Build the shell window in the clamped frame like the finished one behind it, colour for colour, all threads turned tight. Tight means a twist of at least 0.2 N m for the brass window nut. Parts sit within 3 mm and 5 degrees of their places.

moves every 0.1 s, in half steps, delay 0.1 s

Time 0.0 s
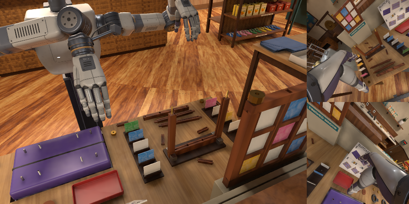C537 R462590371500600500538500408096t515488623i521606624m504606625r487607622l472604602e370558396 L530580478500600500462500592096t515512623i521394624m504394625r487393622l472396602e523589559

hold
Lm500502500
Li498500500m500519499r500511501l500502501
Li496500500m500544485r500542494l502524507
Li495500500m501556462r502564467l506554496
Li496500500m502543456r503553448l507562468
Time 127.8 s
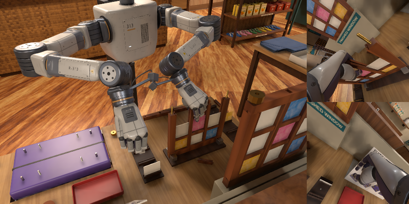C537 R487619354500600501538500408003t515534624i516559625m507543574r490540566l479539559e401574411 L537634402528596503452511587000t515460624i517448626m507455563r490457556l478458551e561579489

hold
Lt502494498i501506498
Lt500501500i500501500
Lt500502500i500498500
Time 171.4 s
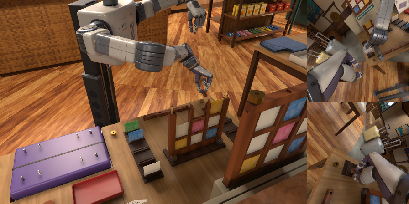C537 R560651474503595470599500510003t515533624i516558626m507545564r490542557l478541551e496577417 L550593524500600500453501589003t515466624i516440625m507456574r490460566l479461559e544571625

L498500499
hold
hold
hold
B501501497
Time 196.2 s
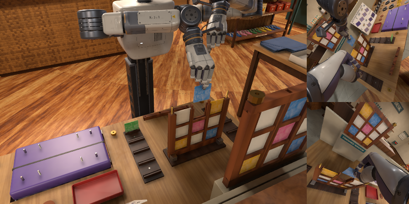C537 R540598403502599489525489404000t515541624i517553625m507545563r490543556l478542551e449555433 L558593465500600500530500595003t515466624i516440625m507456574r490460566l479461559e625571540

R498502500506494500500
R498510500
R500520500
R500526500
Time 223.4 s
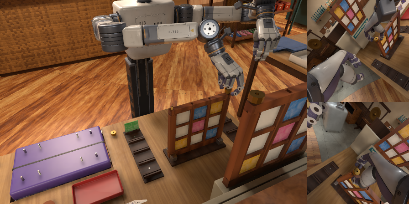C537 R567610414504600501565498424036t515521624i523573625m506572625r490541561l478540555e465565433 L601593446500600500504500600026t515474625i524433625m506433625r490460566l479461560e626578542

Rl501499504
hold
hold
R496476500500502500500t500503500i500499500m500499500
R484458503500504500500t500508498i499497499m500497499r500500499l500501499
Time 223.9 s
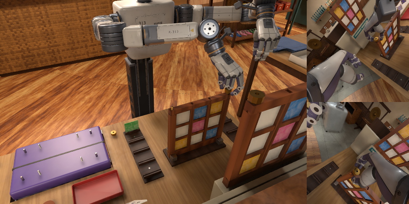C537 R567610414504600501565498424035t515522624i524571625m506571625r490540565l479539559e465565433 L601593446500600500504500600026t515474625i524433625m506433625r490460566l479461560e626578542

R449468512500514500500t500503500i500499500m500499500r500500501l500501500e457472494
R411500521500524500500t499499500e429478486
R390528523500530500500l500500501e414490483
R386542524500530502500e414502485
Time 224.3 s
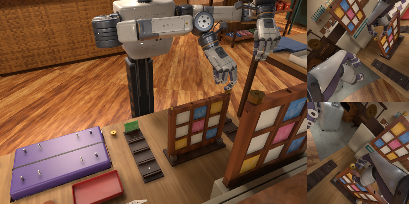C537 R555606417504600500556497417030t515525624i524570625m506570625r490540566l479540559e453561431 L601593446500600500504500600026t515474625i524433625m506433625r490460566l479461560e626578542

R391552521500530502500t500499500e423510488
R393558519502532502500e429514492
R395562515502532502500e431518494
R395564513502530504500e433524496
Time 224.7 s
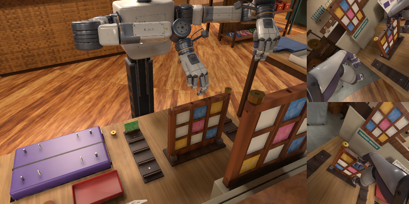C537 R534615421504600499538498408032t515523624i524570625m506570625r490540566l479539560e438563429 L601593446500600500504500600026t515474625i524433625m506433625r490460566l479461560e626578542

R395564513500530504500e434524498
R397564513500530502500e438526501
R397560511500530502500e434526504
R396560509502530502500e434528507
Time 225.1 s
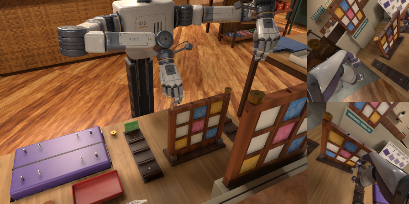C537 R514628423503600499519498402032t515523624i524570625m506570625r490540566l479539560e425568429 L601593446500600500504500600026t515474625i524433625m506433625r490460566l479461560e626578542

R392560509502530502500
R392558509502532502500
R394558507500532502500
R394560507500530502500e430530522
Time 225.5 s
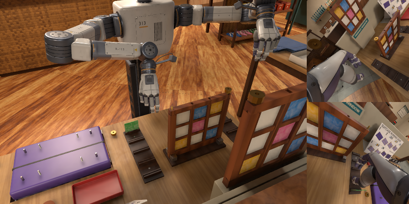C537 R493639425502600499498499400032t515523624i524570625m506570625r490540566l479539560e411575432 L601593446500600500504500600026t515474625i524433625m506433625r490460566l479461560e626578542

R396562507500530502500
R396562507502530502500
R400566504502530502500
R400568504502530502500
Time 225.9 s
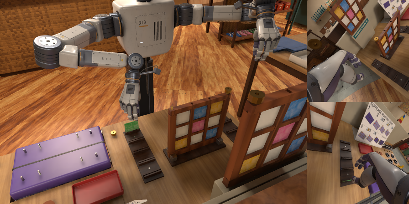C537 R473651426501600499478500402032t515523624i524570625m506570625r490540566l479539560e397582438 L601593446500600500504500600026t515474625i524433625m506433625r490460566l479461560e626578542

R400572504500532502500e443528537
R406570504500530502500
R428556502500522502500
R454536500500514500500
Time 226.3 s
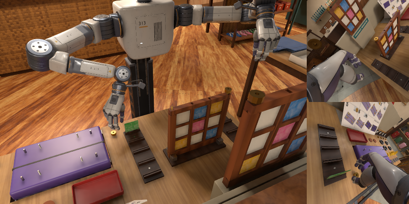C537 R454665427500600500459500409032t515523624i524570625m506570625r490540566l479539560e386587445 L601593446500600500504500600026t515474625i524433625m506433625r490460566l479461560e626579542

R478518500500508500500
hold
hold
hold
